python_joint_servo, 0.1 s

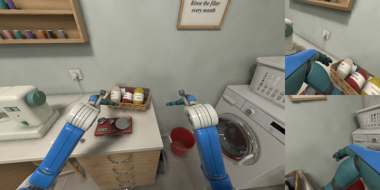R joints 21 14 -7 137 -8 -94 91, 571 -181 1010, 71 46 -53, 54 -84 0, 96, tips 15 -12 123, 21 106 124, 4 106 125. L joints 24 30 -14 137 1 -96 108, 570 183 1010, 71 -46 -53, -54 -84 0, 96, tips 15 12 123, 21 -106 124, 4 -107 125. Torso joints 533. Base. Head 0 34. Camera 141 0 1342, 82 0 -57, 0 -100 0
right.servo_j([0.370, 0.244, -0.122, 2.386, -0.131, -1.649, 1.585])
right.gripper.move(0.096)
right.move_thumb(0.015, -0.012, 0.123)
right.move_index(0.021, 0.106, 0.124)
right.move_middle(0.004, 0.106, 0.125)
left.servo_j([0.420, 0.532, -0.240, 2.392, 0.015, -1.675, 1.877])
left.gripper.move(0.096)
left.move_thumb(0.015, 0.012, 0.123)
left.move_index(0.021, -0.106, 0.124)
left.move_middle(0.004, -0.107, 0.125)
torso.move(0.533)
base.move(0.000, 0.000, 0.000)
head.move(-0.001, 0.602)

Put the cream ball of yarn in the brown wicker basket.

finish()
